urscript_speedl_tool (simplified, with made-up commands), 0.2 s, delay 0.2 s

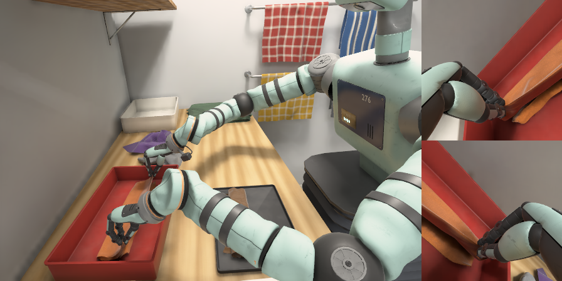R -212 419 665, -30 95 1, -95 -30 3, 0, tips 12 32 106, 19 40 105, 2 39 105. L -219 420 400, -31 95 0, 95 31 -2, 0, tips 11 -32 105, 18 -41 105, 5 -40 105. Base. Camera 1258, -2 43 90, 100 5 0

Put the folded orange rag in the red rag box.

right: speedl(in_tool([-0.005, -0.038, 0.039, 0.17, 0.02, 0.00]), a=5)
right: rq_move(255)
right: set_thumb([0.000, 0.000, 0.000])
right: set_index([0.000, 0.000, 0.000])
right: set_middle([0.000, 0.000, 0.000])
left: speedl(in_tool([-0.003, 0.039, 0.039, -0.17, -0.03, 0.01]), a=5)
left: rq_move(254)
left: set_thumb([0.000, 0.000, 0.000])
left: set_index([0.000, 0.000, 0.000])
left: set_middle([0.000, 0.000, 0.000])
set_base([0.000, 0.000, 0.00])
